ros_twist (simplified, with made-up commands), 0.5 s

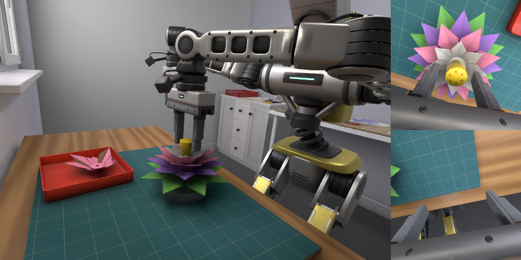R 371 -282 943, 0 0 -100, -12 -99 0, 97. L 480 -56 895, 0 0 -100, 5 -100 0, 54. Base. Camera 768 326 1057, -61 -75 -26, -79 61 7

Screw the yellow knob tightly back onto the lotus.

right_twist: {linear: {x: 0.000, y: 0.000, z: 0.000}, angular: {x: 0.00, y: 0.00, z: 0.00}}
right_gripper: {position: 0.097}
left_twist: {linear: {x: -0.035, y: 0.085, z: 0.084}, angular: {x: 0.00, y: 0.00, z: 0.00}}
left_gripper: {position: 0.054}
cmd_vel: {linear: {x: 0.000, y: 0.000}, angular: {z: 0.000}}
